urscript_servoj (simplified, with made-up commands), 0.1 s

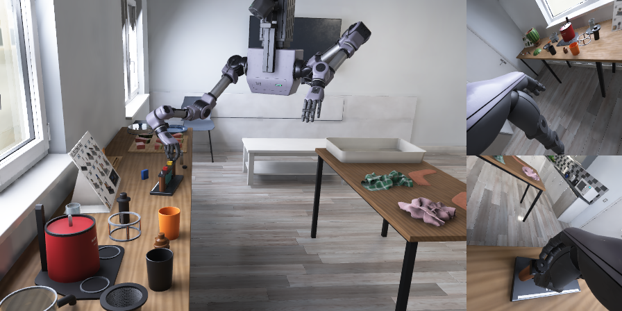R joints 35 21 63 54 -98 -86, 553 -355 122, 1 -1 -100, 14 99 -1, 30, tips 15 24 124, 22 69 125, 5 70 125, -11 40 66, -27 38 59. L joints -25 133 126 52 -26 88, 517 347 406, 0 0 -100, -100 0 0, 96, tips 15 12 123, 26 -105 124, 5 -106 125, -16 -106 122, -40 -102 103. Torso joints 774. Base. Camera 2310 772 743, -88 -39 -28, -41 91 3
right: servoj([0.6163, 0.3693, 1.0959, 0.9476, -1.7133, -1.4974])
right: rq_move(174)
right: set_thumb([0.015, 0.024, 0.124])
right: set_index([0.022, 0.069, 0.125])
right: set_middle([0.005, 0.070, 0.125])
right: set_ring([-0.011, 0.040, 0.066])
right: set_little([-0.027, 0.038, 0.059])
left: servoj([-0.4418, 2.3172, 2.2041, 0.8998, -0.4501, 1.5293])
left: rq_move(0)
left: set_thumb([0.015, 0.012, 0.123])
left: set_index([0.026, -0.105, 0.124])
left: set_middle([0.005, -0.106, 0.125])
left: set_ring([-0.016, -0.106, 0.122])
left: set_little([-0.040, -0.102, 0.103])
set_torso([0.774])
set_base([0.000, 0.000, 0.0000])

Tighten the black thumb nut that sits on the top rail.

right: servoj([0.7941, 0.3156, 0.7943, 0.8327, -1.8334, -1.8674])
right: rq_move(175)
right: set_middle([0.005, 0.069, 0.125])
left: servoj([-0.4417, 2.3178, 2.2035, 0.9020, -0.4489, 1.5278])
set_base([0.000, 0.000, -0.0001])
